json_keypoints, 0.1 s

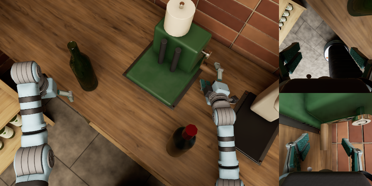R 612 -408 954, 89 -15 -43, 35 -35 87, 85. L 553 212 1005, 0 0 -100, 0 -100 0, 120. Camera 219 -52 1820, 37 -6 -93, -13 -99 1
{"right": {"points": [505.4, -389.0, 1005.5, 593.8, -389.0, 908.8, 630.9, -426.1, 1000.1]}, "left": {"points": [553.7, 212.1, 1125.2, 553.4, 142.0, 1005.3, 553.3, 282.0, 1005.2]}}

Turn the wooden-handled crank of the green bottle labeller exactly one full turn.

{"right": {"points": [478.7, -377.9, 1032.0, 567.4, -377.6, 935.5, 604.4, -414.6, 1026.8]}, "left": {"points": [553.1, 212.2, 1125.5, 552.9, 142.2, 1005.5, 552.9, 282.2, 1005.5]}}
